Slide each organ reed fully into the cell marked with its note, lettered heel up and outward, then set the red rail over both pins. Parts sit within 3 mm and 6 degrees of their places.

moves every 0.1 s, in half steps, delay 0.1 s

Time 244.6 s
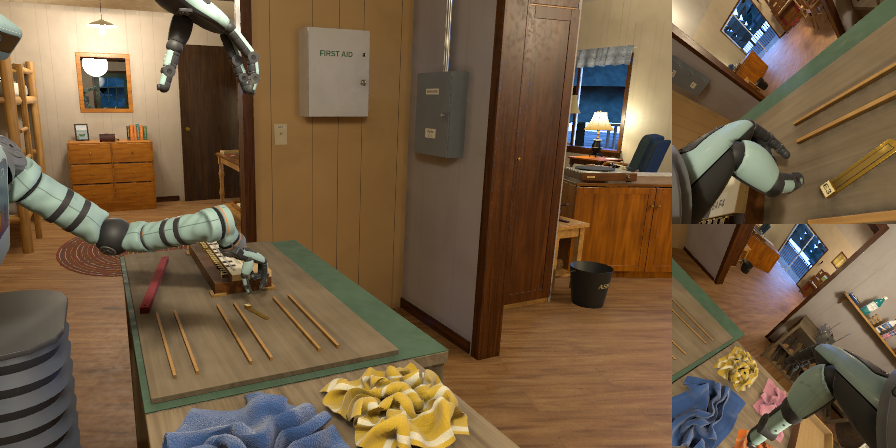C513 R462503414500600500591500541081t513490603i518589604m503590605e386491367 L451620561500600500432500427013t513479604i513442605m505464562e365590566

L485508465498512500500t500496499i500504499m500500499
L481516463500514500500t500499500i500501500m500500501
L485520467500512500500t500499500i500502500m500500499
L491520480t500498500i500502500m500500498
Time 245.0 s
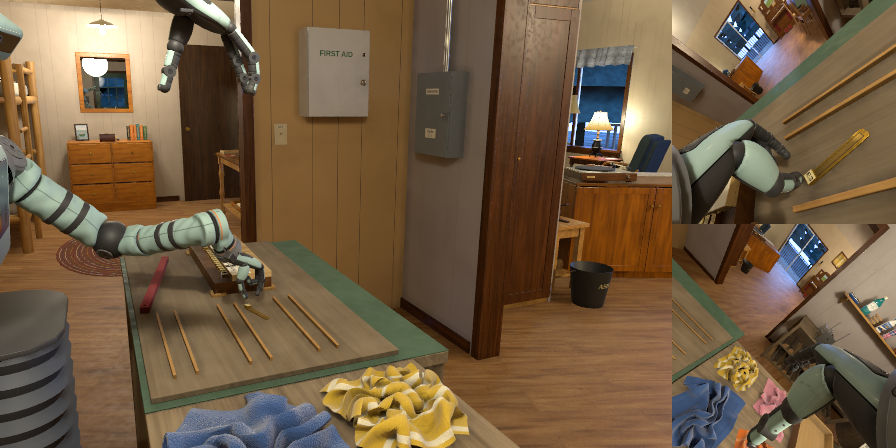C513 R462503414500600500591500541081t513490603i518589604m503590605e386490367 L449623555500600500427500432011t513477604i513444605m505464562e363592565

L497516495500502498500t500500501i500501500m500499500
L498510502t500498500i500502500m500500501
Lt500497500i500503500m500500499
Lt500501500i499500500m500500501
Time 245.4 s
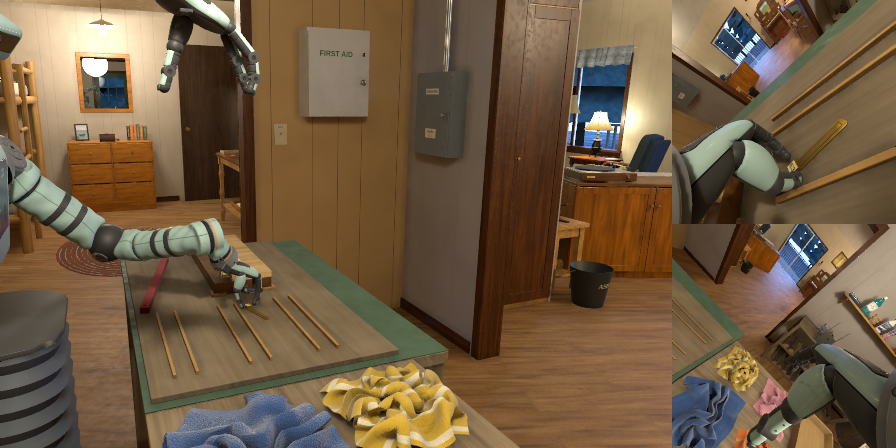C513 R462503414500600500591500541081t513490603i518589604m503590605e386490367 L449627553500600500425500434010t513477604i513445605m505463562e361594565

Lt500501500
Li500498500
Lt500498500i500502500
L498498500t500496500i500504500
L498500500t500496500
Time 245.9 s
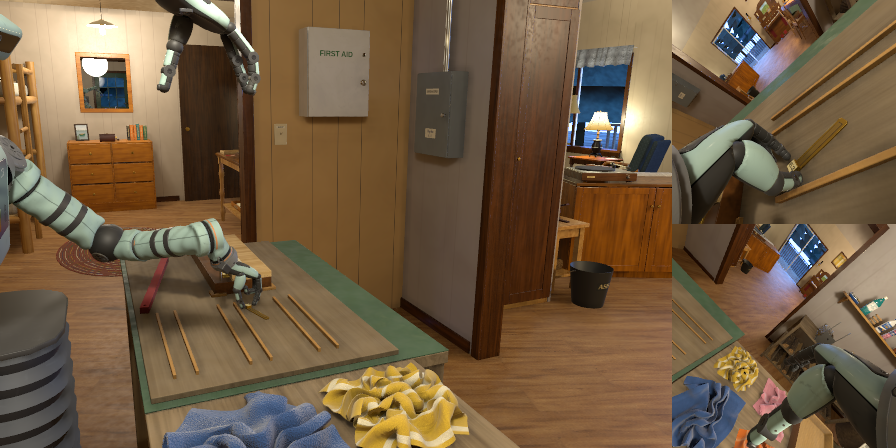C513 R462503414500600500591500541081t513490603i518589604m503590605e386490367 L448627553500600500425500434010t513476604i513445605m505463562e361594565

Lt500496500i501504500
Lt500496500i501504500
L496498501t500496500i501504500
Lt500501500i500501500
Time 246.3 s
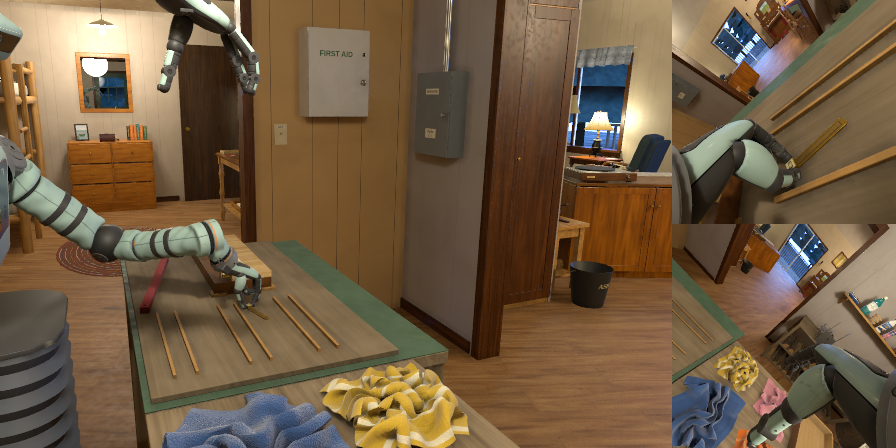C513 R462503414500600500591500541081t513490603i518589604m503590605e386490367 L448627553500600500425500434003t513472604i513449606m505463562e361594565

Lt500497498i500505498m500500499
Lt501494498i501507497m500500497
hold
L498496502t500493498m500500497
L498482502m500500497
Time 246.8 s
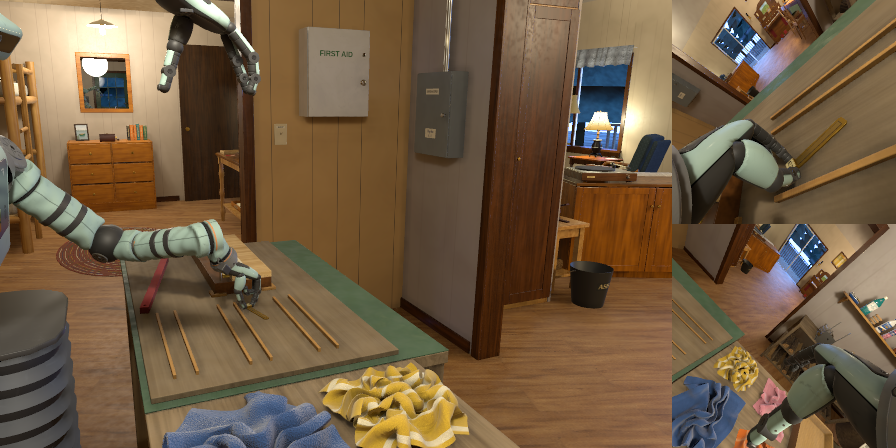C513 R462503414500600500591500541081t513490603i518589604m503590605e386490367 L448627553500600500425500434002t513471604i514451605m505463560e361594565

L495466503
L488444510500496502500m500500497
L481424521500490502500e507490507
L473410532500486500500e505490507
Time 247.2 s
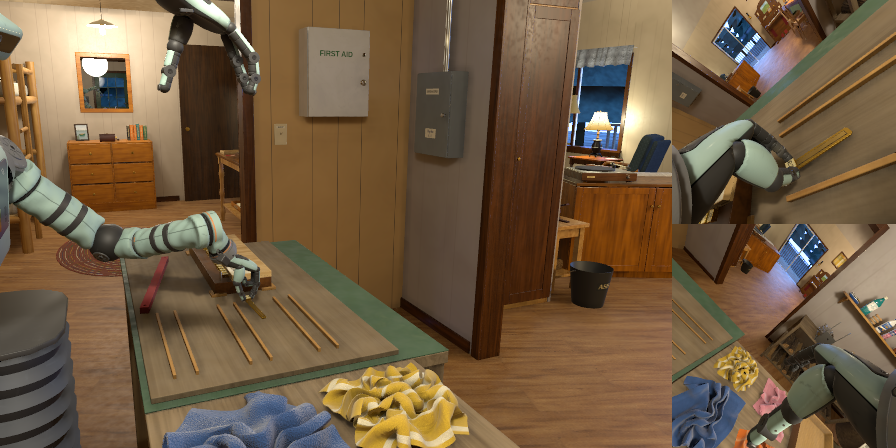C513 R462503414500600500591500541081t513490603i518589604m503590605e386490367 L447621554500600500426500433001t513471604i514450605m505463557e362593565

L465404543500482500500t501494499m500500498e506494501
L453416556502476502500e501502496
L443436566502470502500
L435460579502466502500
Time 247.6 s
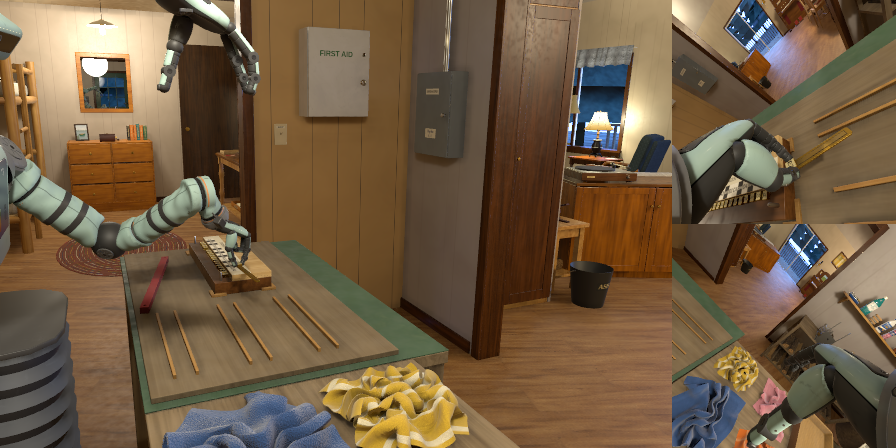C513 R462503414500600500591500541081t513490603i518589604m503590605e386490367 L439600565500600500438500422002t513471604i514450605m506463555e361593565

L426482588502462502500
L421492593504458503500
L421494593503458505500
L423496593501458504500e489520478
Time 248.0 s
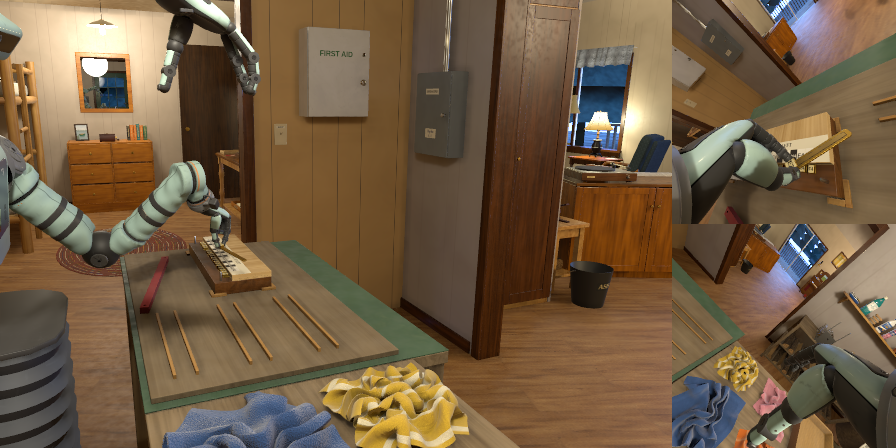C513 R462503415500600500591500541081t513490603i518589604m503590605e386490367 L423596584499600500463500407002t513471604i514450605m506463555e356599562

L423498593502458502500e495516477
L421500593501458504500e496510487
L419502593501458504500e494502501
L421504593501458504500e495498509
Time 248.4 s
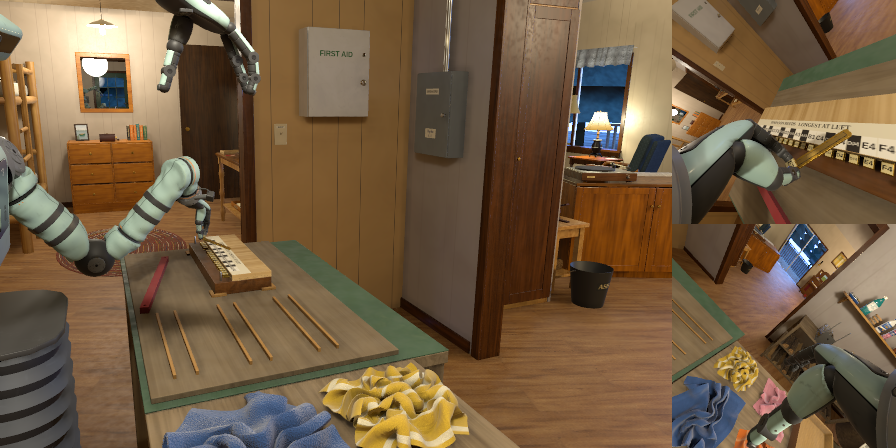C513 R462503414500600500591500541081t513490603i518589604m503590605e386491367 L407597604497600499493499400002t513471604i514450605m506463555e355601559

L421506593501458504500e496494516
L426516590502460502500e484494528
L431528582502464502500
L436548571502468502500
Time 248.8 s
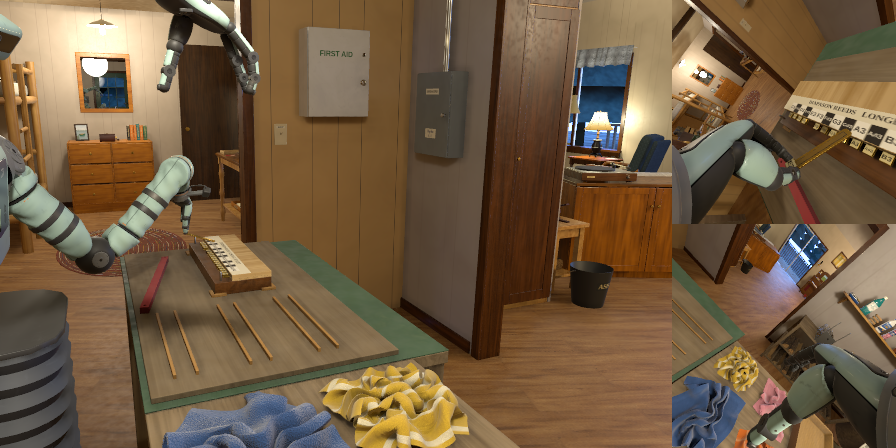C513 R462503415500600500591500541081t513490603i518589604m503590605e386490367 L390600624495600497523498403002t513471604i514450605m506463555e351600564

L445562558502474502500
L460564538502482502500
L473556520502490500500t502493498i500506499m500499499e456510511
L485542508
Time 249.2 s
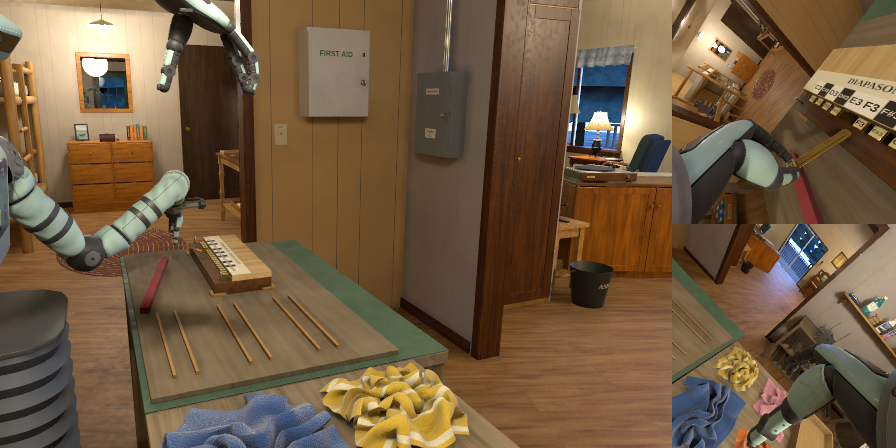C513 R462503415500600500591500541081t513490603i518589604m503590605e386490367 L381612634494600497539499408002t513471604i514450605m506463555e344601568

L492526501
L496512497
hold
hold
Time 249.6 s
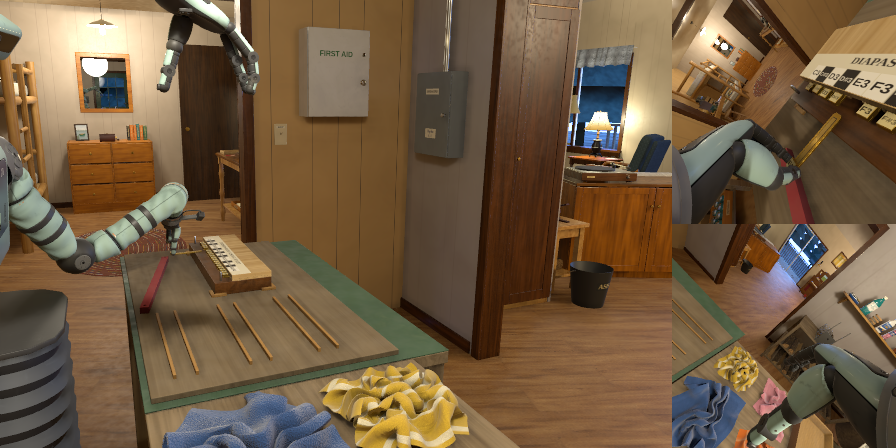C513 R462503415500600500591500541081t513490603i518589604m503590605e386490367 L379619635494600497540500408002t514471604i513450606m506462554e339603569

hold
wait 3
L498496498500498500500t500494498
hold
L498498500
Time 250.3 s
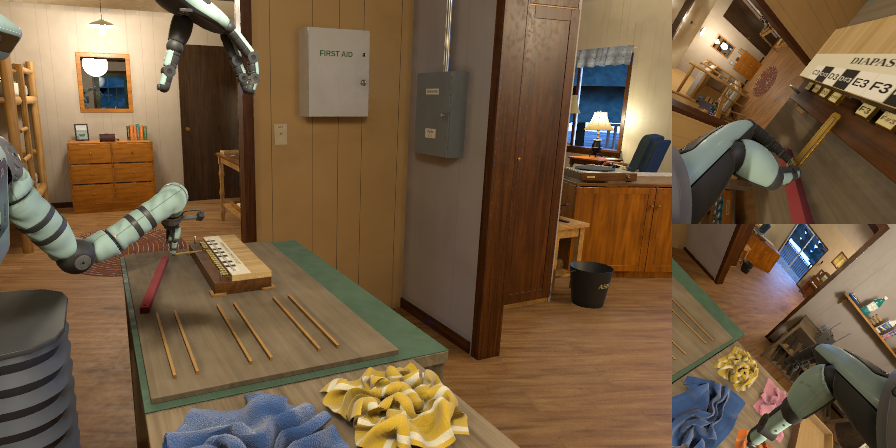C513 R462503415500600500591500541081t513490603i518589604m503590605e386490367 L379618635494600497540500409002t514470604i513450606m506462554e339603568

hold
L500498500500502500500
L504496501500506500500
L510496503500508500500
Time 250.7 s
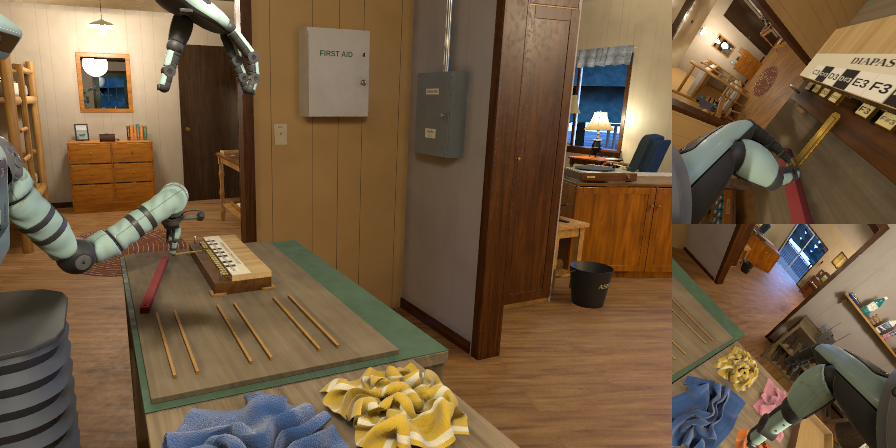C513 R462503415500600500591500541081t513490603i518589604m503590605e386490367 L379619635494600497540500408002t514470604i513450606m506462554e339603568

L515496506500506500500
L519496509500506500500
L519496509
L517496509
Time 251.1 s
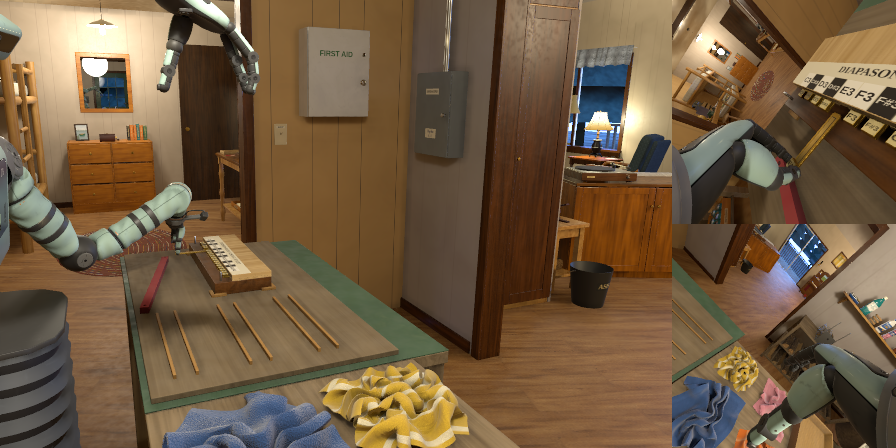C513 R462503415500600500591500541081t513490603i518589604m503590605e386490367 L383618636494600497535500406002t514470604i513450606m506462554e340601570

L510498503500500498500
Lt499495498i501507497
hold
hold
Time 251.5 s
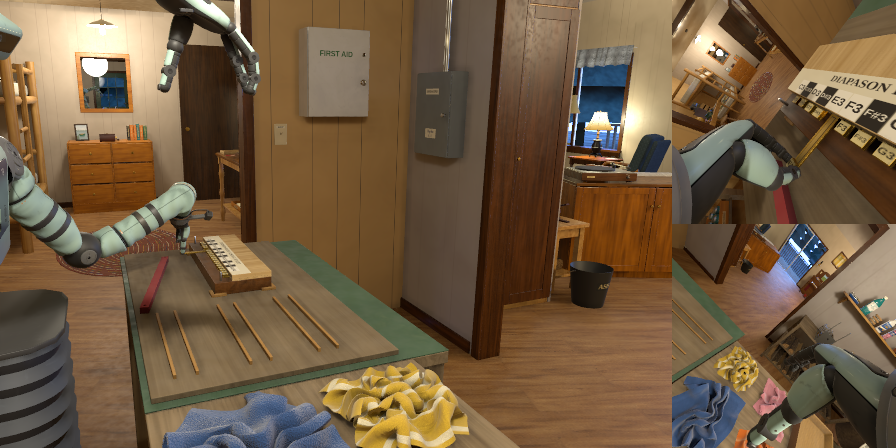C513 R462503415500600500591500541081t513490603i518589604m503590605e386490367 L385618637494600497535500406002t514471604i513450605m506462554e342600571

L515498508
L534498515
L545496521
L547496521e533464525
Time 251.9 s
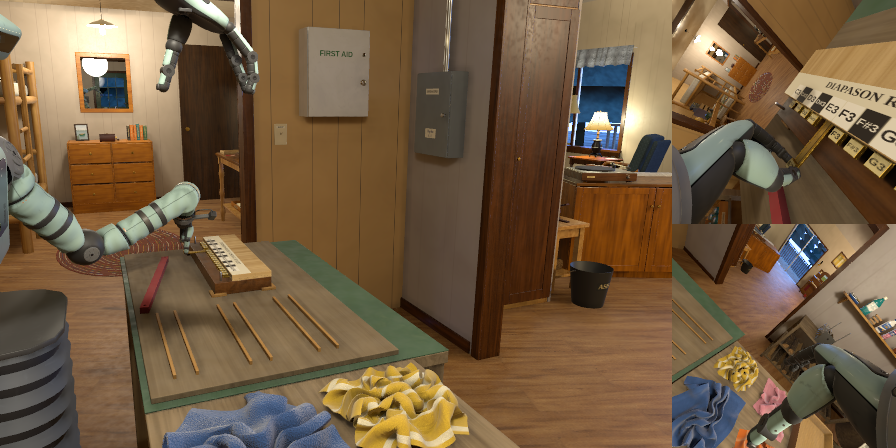C513 R462503415500600500591500541081t513490603i518589604m503590605e386490367 L390618639494600497535499406002t513471604i513451605m506462554e346596574

L538496516e525468522
L524496512
L511496506
hold
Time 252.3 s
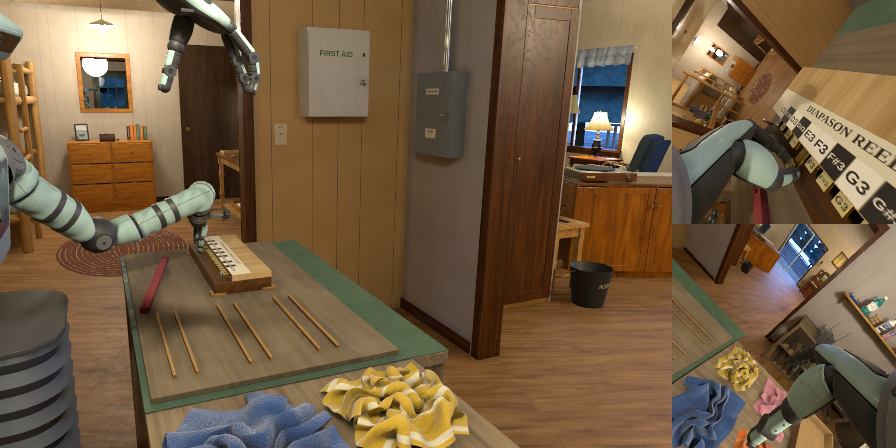C513 R462503415500600500591500541081t513490603i518589604m503590605e386490367 L398619643494600497535499406002t513471604i513451605m506462554e350591577

hold
hold
L500498500t500495499i501504499
L502498500t500498500i500501500
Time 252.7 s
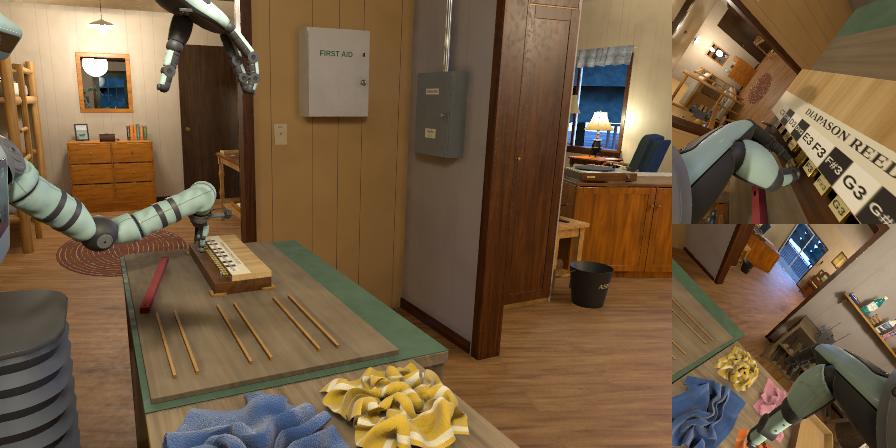C513 R462503415500600500591500541081t513490603i518589604m503590605e386490367 L398619643494600497535499406002t513471604i513451605m506462554e350591577

L500496500t500501500i500499500
Lt500502500i500499500
Lt500502500i500498500
Lt500503500i500498500
L491496495t500505500i500495500m500500501
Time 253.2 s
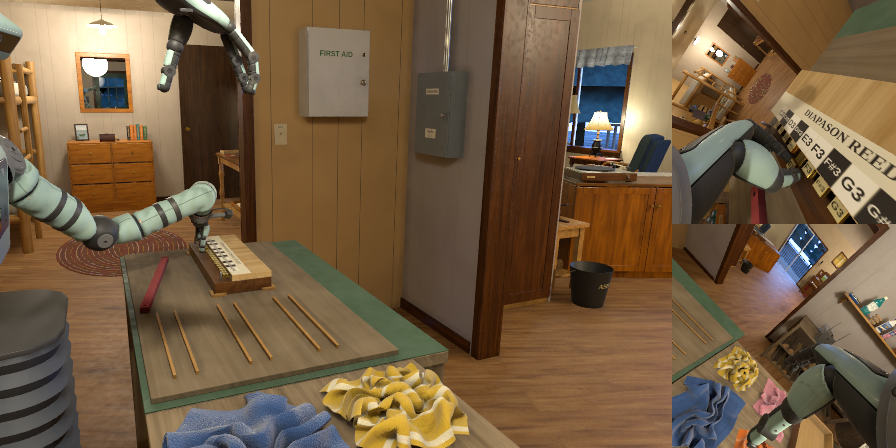C513 R462503415500600500591500541081t513490603i518589604m503590605e386490367 L398618643494600497535499406005t513473604i513449605m506462554e351591577

L483496489m500500502
L482496483t500504500i500496500m500502504
L487496478m500500505
L499498480m500500505
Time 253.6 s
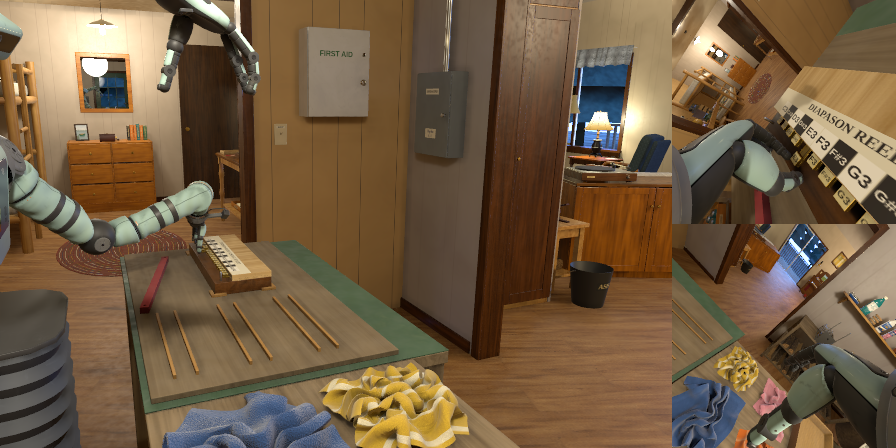C513 R462503415500600500591500541081t513490603i518589604m503590605e386490367 L396618641495600497535499406012t513478604i513444605m506463555e349593576

L512498486m500500505
L521498497i500499500
L521498505
L517496507
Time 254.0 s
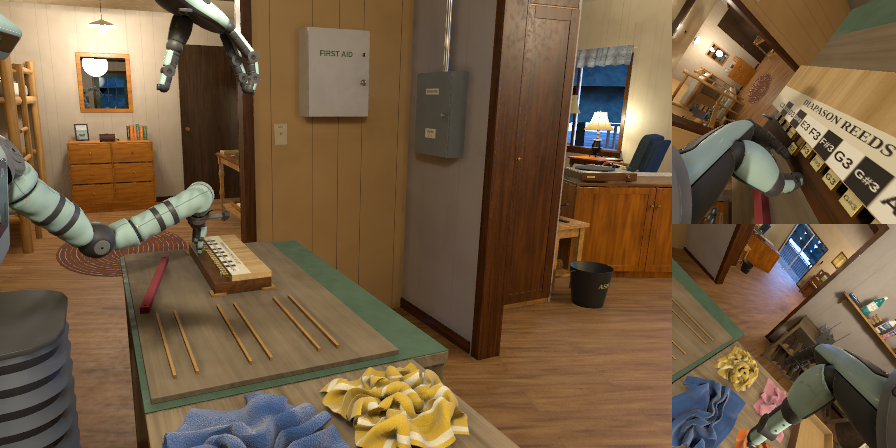C513 R462503415500600500591500541081t513490603i518589604m503590605e386490367 L399618638494600497535499406013t513479604i513443605m506463562e352593574

L509496505
L504496503
L500496500
L496488497500502500500
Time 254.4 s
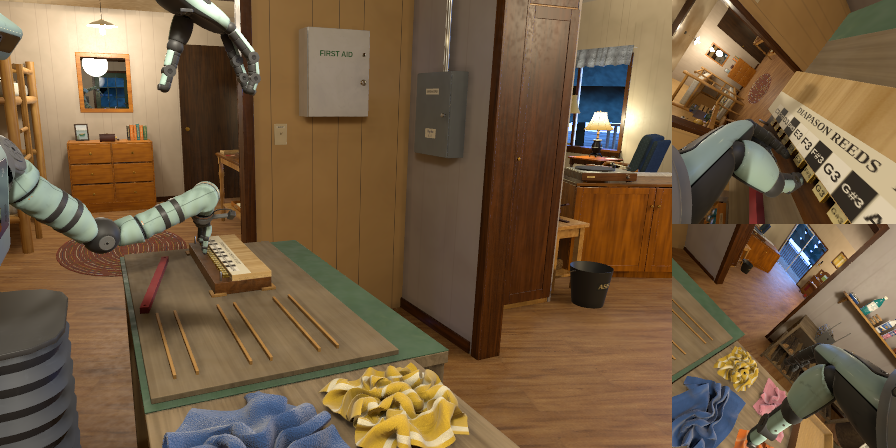C513 R462503415500600500591500541081t513490603i518589604m503590605e386490367 L401618639494600497535500406013t513479604i513442605m506463562e353591575

L495478493500506500500i499500500
L502464488500518500500
L511450481500530498500
L518446472500544498500e480506509
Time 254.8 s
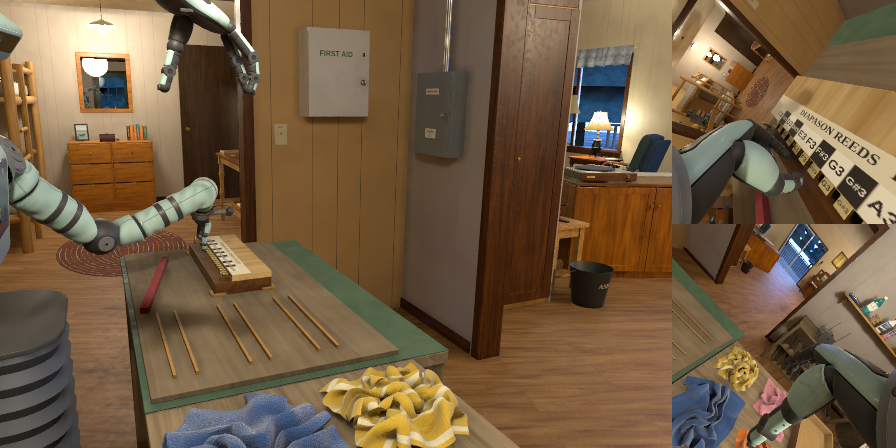C513 R462503415500600500591500541081t513490603i518589604m503590605e386490367 L401614638494600498529500404013t513479604i513442605m506463562e352592574

L525452467501556496500e474504514
L528468466501562496500e470504514
L529482466499562496500e470502514
L529494466498564498500e467502517
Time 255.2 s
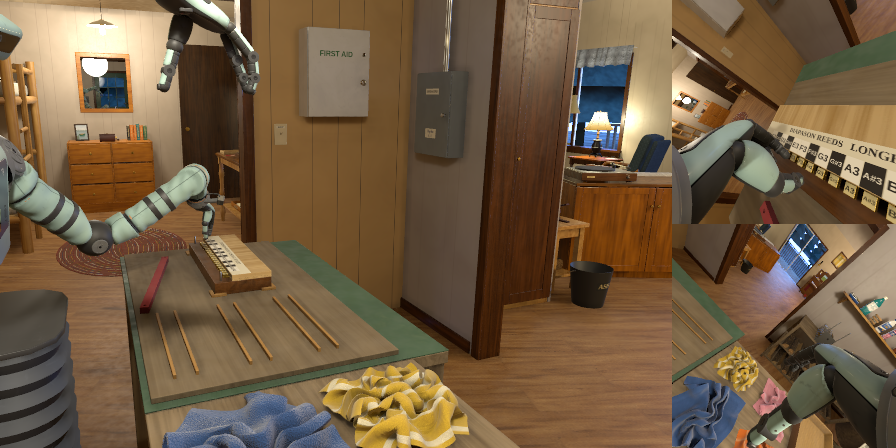C513 R462503415500600500591500541081t513490603i518589604m503590605e386490367 L407604631496600501490500401013t513479604i512442605m506463562e347594576

L531500466498564498500e467500517
L531502466497562495500
L527504468497558495500
L522502473497550495500
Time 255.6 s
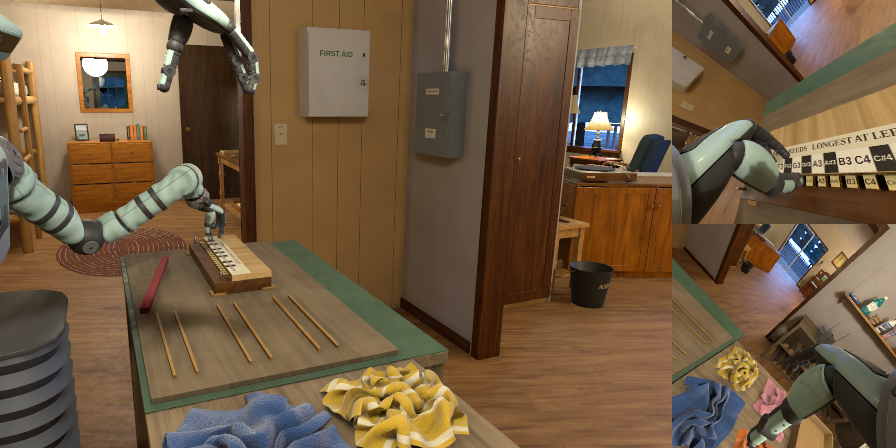C513 R462503415500600500591500541081t513490603i518589604m503590605e386490367 L414604624498600501445500416013t513479604i512442605m506463562e340594580

L517500480496538497500
L508500489498520500500
hold
hold
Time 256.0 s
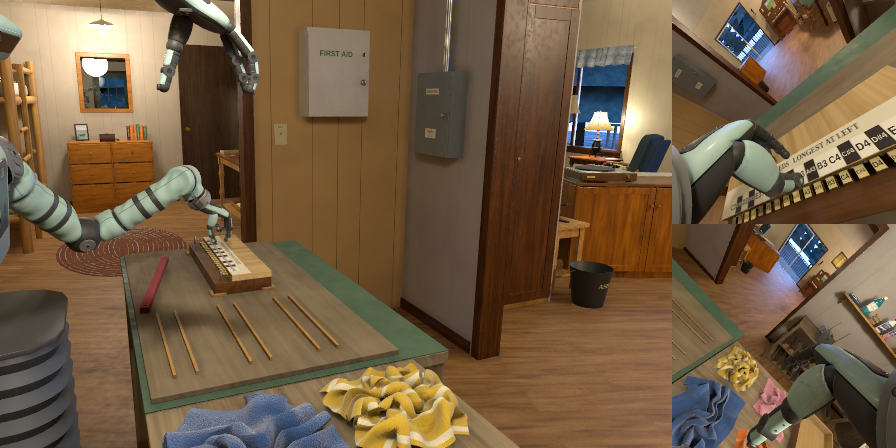C513 R462503415500600500591500541081t513490603i518589604m503590605e386490367 L418605620499600500424500435013t513479604i512442605m506463562e338593581

L498498500500500498500
hold
hold
hold
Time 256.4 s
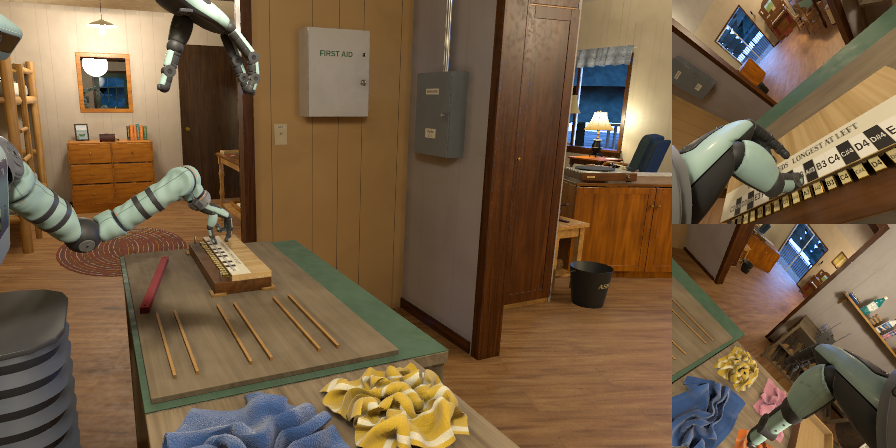C513 R462503415500600500591500541081t513490603i518589604m503590605e386490367 L418605619500600500424500435013t513479604i512442605m506463562e338593581

Lt500504501i500496501m499500504
Lt499513502i500486502m499496519
L498496500t500524501i502476501m498477537
Lt500527498i502477498m497456538
Lt500521497i505482497m498455525
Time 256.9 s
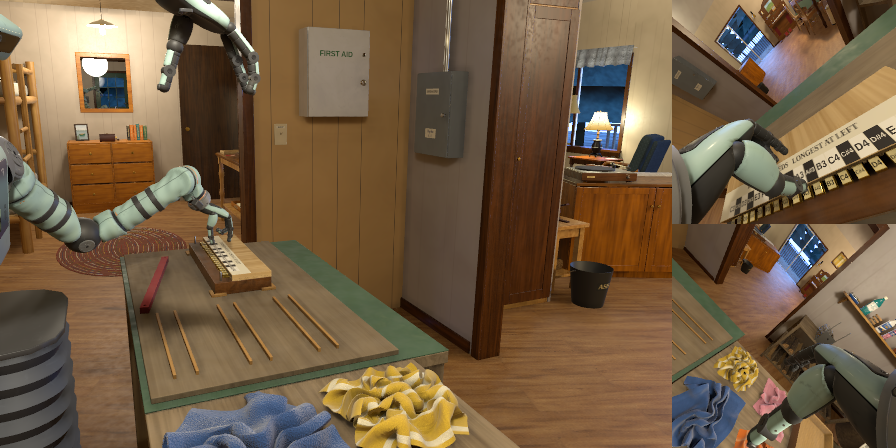C513 R462503415500600500591500541081t513490603i518589604m503590605e386490367 L418605619500600500424500435032t512490606i512429607m505461581e338593581

Lm501469509
Lm501482500
hold
hold
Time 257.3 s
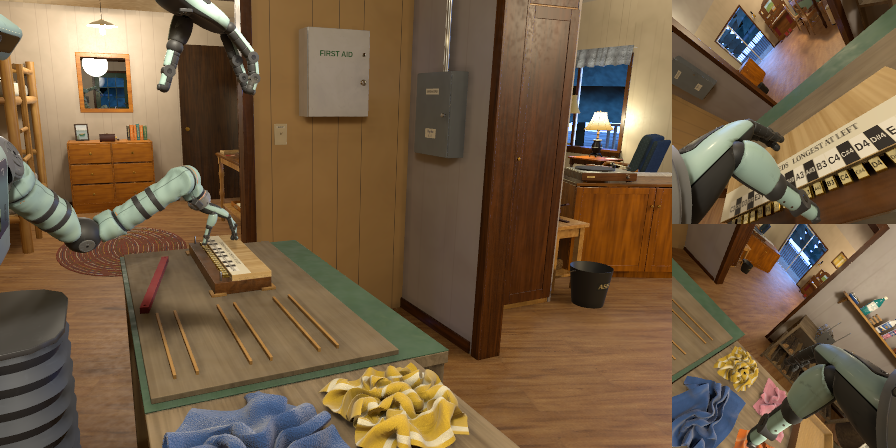C513 R462503415500600500591500541081t513490603i518589604m503590605e386490367 L418605620500600500424500435081t512510603i517412604m503414606e338593581

L478502486500508500500t500498501i501503501m500503500
L454508471500518500500t500492501i500508501m500510500
L431512459500526500500t500489501i500511501m500513500
L418516451498530500500t500488501i500512500m500512500
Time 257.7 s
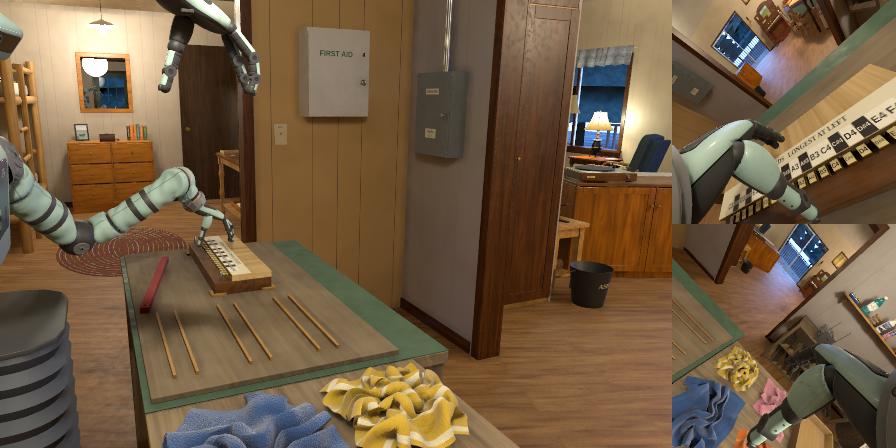C513 R462503415500600500591500541081t513490603i518589604m503590605e386490367 L414606616500600501420500440081t512509604i518415605m503415605e333595581

L411520446498532500500i500511499m500512500
L409520444498534502500t500494499i500511499m500512500
L409518444500534502500t500497498i500511500m500510500
L415518447498534500500t500493499i500506500m500505500e410508468
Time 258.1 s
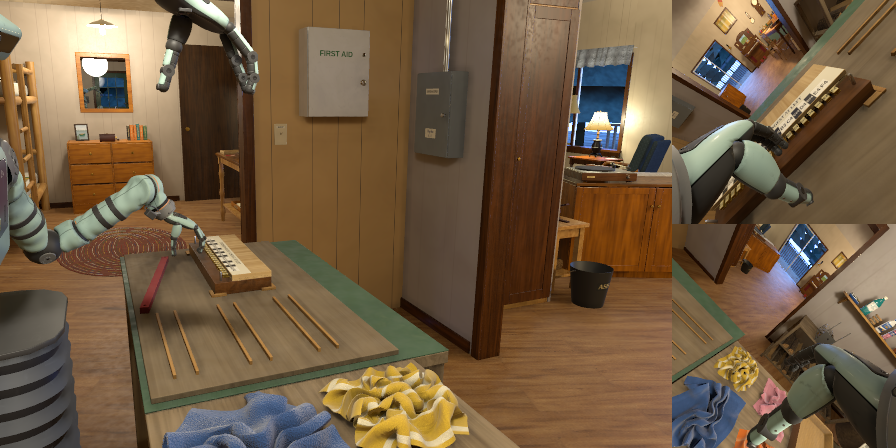C513 R462503415500600500591500541081t513490603i518589604m503590605e386490367 L393611604500600501407500463052t512496605i517431605m503432605e306600576

L428516455498528502500t500490499i500504500m500503500e426506466
L445512465498520502500t500496500i500502500e445500475
L469504481500512502500i500501500
Lt500497500
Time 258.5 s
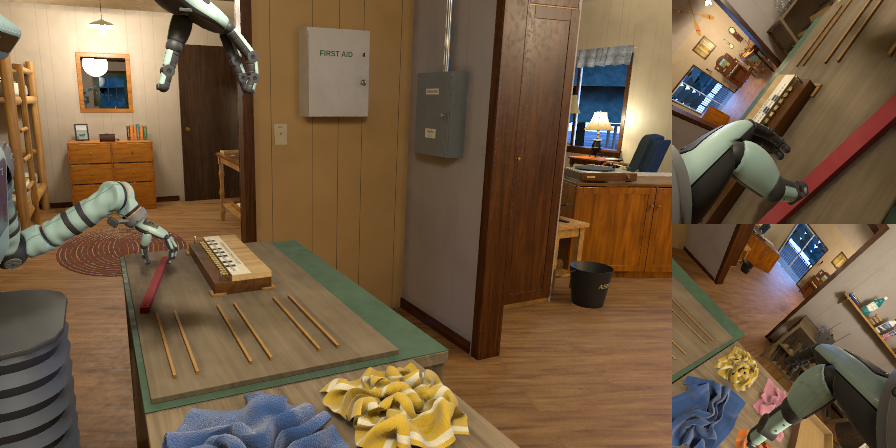C513 R462503415500600500591500541081t513490603i518589604m503590605e386490367 L379615595500600500402500481040t512488604i517436605m503436605e294601570

Lt500496500i500502500m500501500
L500498500498500500500t500498500i500500501
Lt500498500i500501500
L498500498t500498500i500502500m500502500
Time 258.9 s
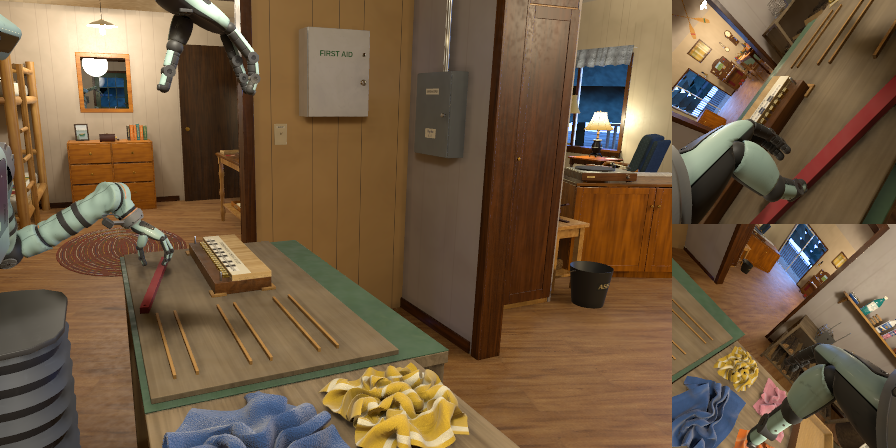C513 R462503415500600500591500541081t513490603i518589604m503590605e386490367 L379615595500600500402500482036t512486604i517437605m503437605e294601570

L499514496m500501500
L501530494t501494500i500504500m500502500
L501538494t500497500i500501500m500502500
L501538494500498500500t500497500i500502500m500501500
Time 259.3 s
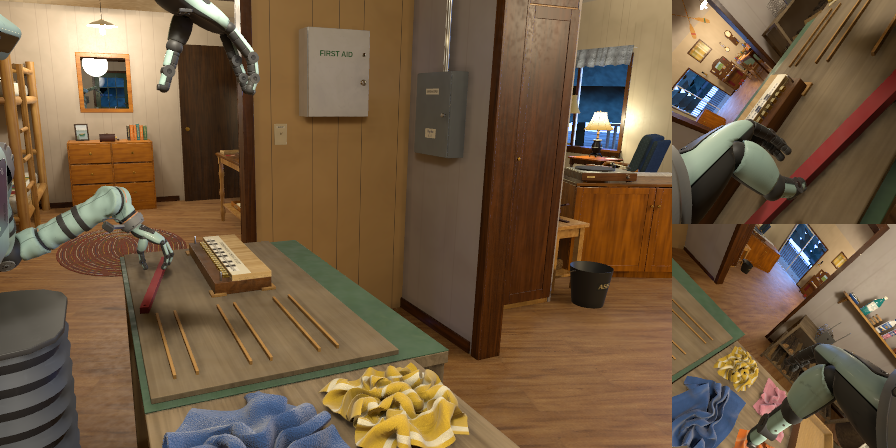C513 R462503415500600500591500541081t513490603i518589604m503590605e386490367 L379618594500600500402500482032t513484604i517439605m503438605e294602568

L501530496i500499500m500501500e504516474
L498518500e503512480
L498508500
hold
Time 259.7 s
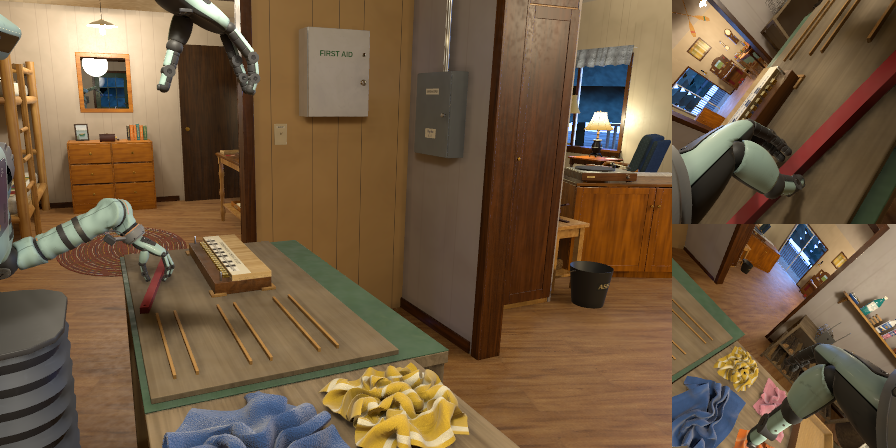C513 R462503415500600500591500541081t513490603i518589604m503590605e386490367 L380626593500600500402500481029t513481604i517440605m503440605e294606563

hold
hold
Lt500496500i500505500m500504500
L498496502
Lt500496500i500505500m500504500
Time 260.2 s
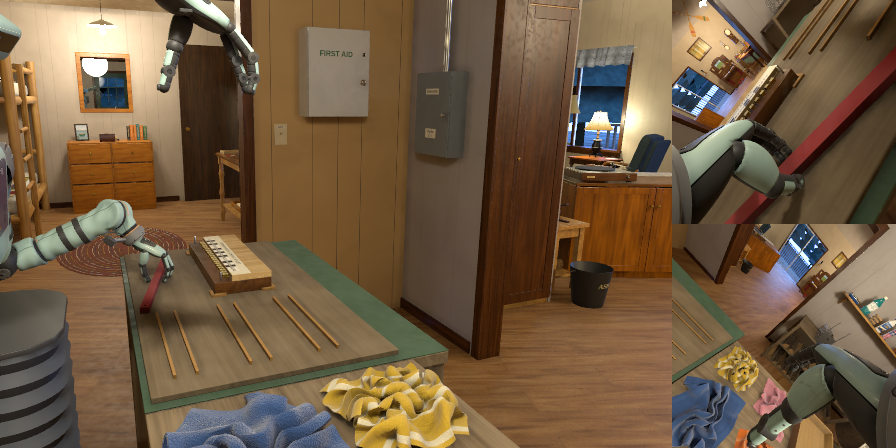C513 R462503415500600500591500541081t513490603i518589604m503590605e386490367 L380626593500600500402500481024t513479604i517443605m503442605e294606563

Lt500496500i500505500m500504500
Lt500496500i500505500m500504500
Li500505500m500504500
Lt500501500i501500500m500505500
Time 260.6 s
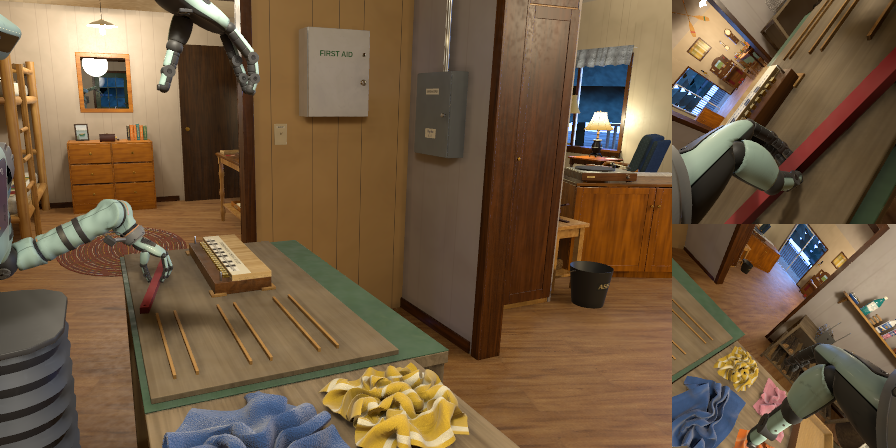C513 R462503415500600500591500541081t513490603i518589604m503590605e386490367 L380626594500600500402500481017t513476605i517447606m503446605e294606563

Lt500496499i500503499m500501500
Lt501488497i500507498m500502499
L498496500t502481494i499511496m500503498
L500482500t502481494i499511496m500504498
L504464503i499513496m500506498
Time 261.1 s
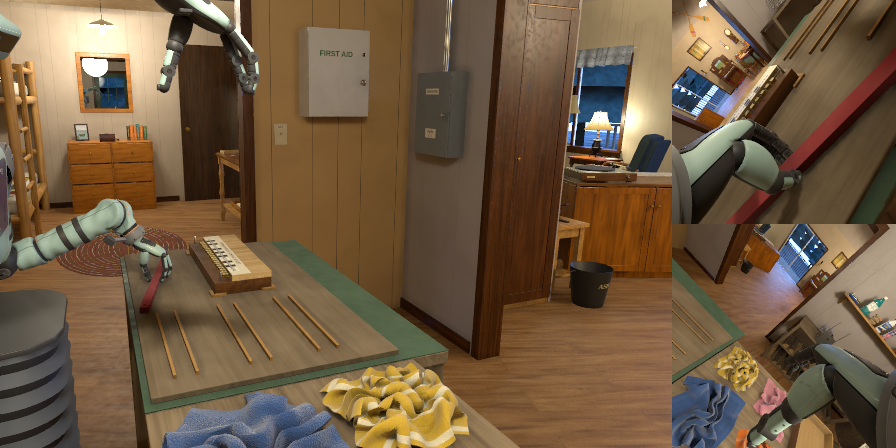C513 R462503415500600500591500541081t513490603i518589604m503590605e386490367 L380625593500600500402500481015t513475604i518448605m503447605e294606563

L512440514500496498500
L522424526500494498500
L538420540500490500500t501482494e551466566
L554428557500486500500e569466565
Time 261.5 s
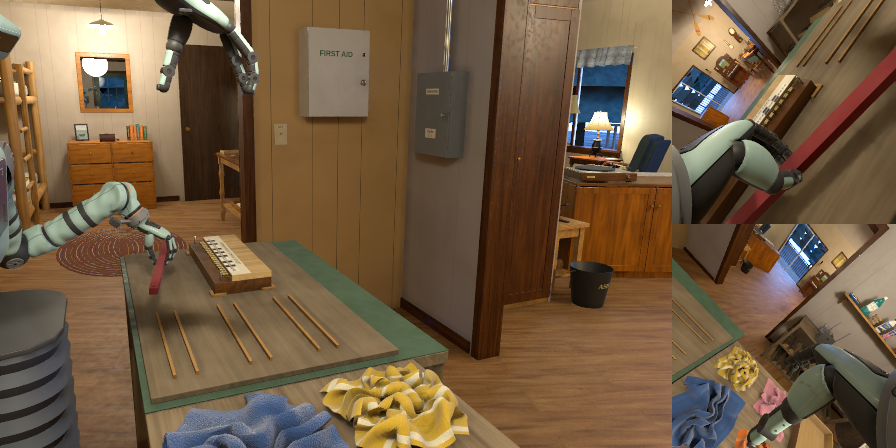C513 R462503415500600500591500541081t513490603i518589604m503590605e386490367 L384612598500600500402500478015t513475604i517448606m503447605e297601571

L568452571500484500500e581470553
L575478578502482500500e588478536
L574498574502482498500e582484521
L563508564502486498500e571488511
